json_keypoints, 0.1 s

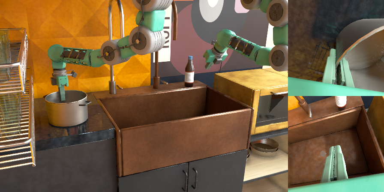R 347 -232 195, 64 1 -77, 1 -100 0, 0. L 446 552 68, -3 0 -100, -98 -19 3, 6. Base. Camera -983 631 567, 89 -33 -33, -35 -94 0
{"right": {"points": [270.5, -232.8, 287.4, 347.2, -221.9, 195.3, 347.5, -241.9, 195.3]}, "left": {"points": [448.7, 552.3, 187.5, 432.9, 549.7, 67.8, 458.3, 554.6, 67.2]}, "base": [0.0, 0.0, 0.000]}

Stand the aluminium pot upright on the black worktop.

{"right": {"points": [270.1, -232.9, 287.6, 346.9, -222.1, 195.4, 347.1, -242.1, 195.5]}, "left": {"points": [448.7, 552.3, 185.5, 418.1, 546.9, 66.2, 473.1, 557.4, 64.8]}}
